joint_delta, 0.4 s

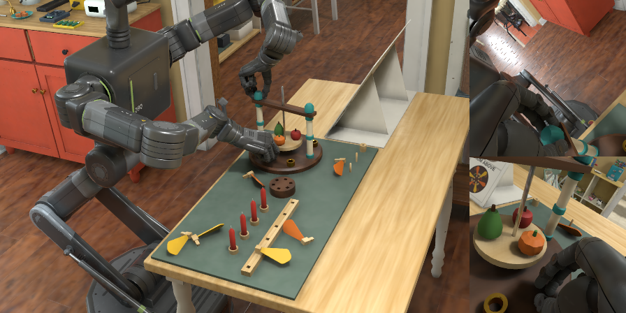R joints 97 18 -110 119 25 -61 111, 425 92 45, 7 34 -94, 93 32 19, 4, tips 16 38 124, 24 57 125, 6 56 125, -10 41 66, -21 39 59. L joints 122 37 -109 102 137 -109 -131, 362 192 194, 0 0 -100, 97 -24 0, 16, tips 23 -31 124, 24 -62 125, 5 -61 125, -10 -41 57, -22 -41 52. Torso joints 212. Base. Camera 1084 -1247 955, -42 74 -52, 89 45 -8

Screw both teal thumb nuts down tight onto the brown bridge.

R494500494497494500501511t494489502i500500500m500500500l499500499 L500500500499500498499502t500501500i500499500m500498500r500499500l500500500
